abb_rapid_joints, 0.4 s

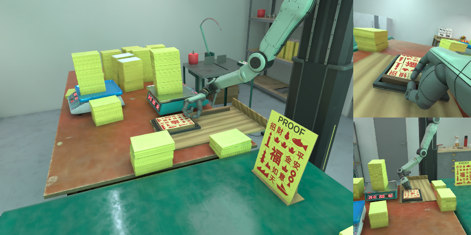R joints 80 21 43 68 -74 -79, 377 -404 814, 46 36 -81, 87 -37 33, 0, tips 23 42 129, 24 68 131, 8 53 80, -14 50 71. Torso joints 789. Base. Camera 1111 614 1439, -48 -76 -44, -83 55 -4
MoveAbsJ [79.9,20.7,42.7,67.6,-73.7,-79.3], vmax, fine, tool0;
g_MoveTo 0.0;
Set_thumb [22.6,41.8,129.3];
Set_index [24.4,67.8,131.1];
Set_middle [8.3,52.7,80.0];
Set_ring [-13.5,49.9,71.3];
Set_torso [789.5];
Set_base [0.0,0.0,0.0];

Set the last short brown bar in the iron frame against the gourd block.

MoveAbsJ [79.9,21.2,41.2,67.8,-73.3,-80.2], vmax, fine, tool0;
Set_thumb [22.6,42.6,129.3];
Set_index [24.5,66.7,130.9];
Set_middle [8.3,52.7,80.2];
Set_ring [-13.5,49.8,71.4];
